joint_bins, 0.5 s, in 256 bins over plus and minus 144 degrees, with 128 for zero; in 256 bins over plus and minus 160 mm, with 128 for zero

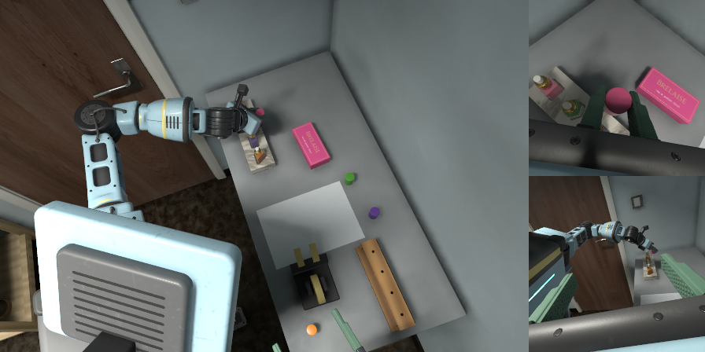R joints 75 31 -22 121 -64 65 -21, 379 -51 442, -15 99 -7, 99 15 -2, 110. L joints 85 94 -74 114 -132 56 66, 477 576 163, 58 34 -74, 49 -87 -1, 28. Torso joints 439. Base. Camera 388 -40 1171, 3 38 -92, 94 -34 -11

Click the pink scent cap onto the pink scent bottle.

128 128 128 128 128 128 128 255 130 132 121 116 137 114 115 29 127 128 128 128
